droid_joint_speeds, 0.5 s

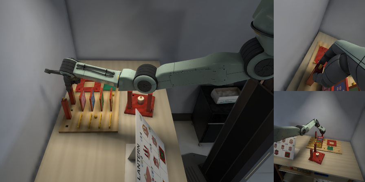R joints 28 62 34 -35 -77 87, 746 -483 145, 24 -8 -97, -32 -95 0, 7, tips 20 38 148, 21 75 150, 8 53 77, -14 50 69. Torso joints 589. Base. Camera 648 402 846, -24 -71 -66, -96 29 3

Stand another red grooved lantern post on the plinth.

[0.00, 0.00, 0.00, 0.00, 0.00, 0.00, 1.00, 0.000, 0.000, 0.000, 0.000, 0.000, 0.000, 0.000, 0.000, 0.000, 0.000, 0.002, -0.002, 0.076, 0.000, 0.000, 0.000]
